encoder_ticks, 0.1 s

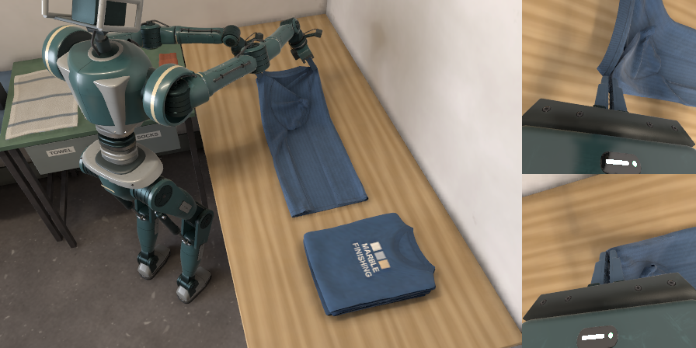R joints 88 19 -110 31 -100 67 -115, 700 -358 958, 28 -38 -88, -73 -69 6, 5. L joints 75 -13 -81 52 64 -64 21, 546 -198 960, 29 -36 -89, -71 -70 5, 4. Torso joints 444. Base. Camera -710 -1019 2114, 54 36 -76, 52 -85 -3
3048,2268,792,2404,909,2805,737,5,2903,1898,1129,2645,2777,1318,2290,4,444,0,0,2048

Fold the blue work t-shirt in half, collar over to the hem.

3078,2284,787,2442,903,2833,746,0,2919,1904,1148,2666,2786,1298,2297,0,444,0,0,2048
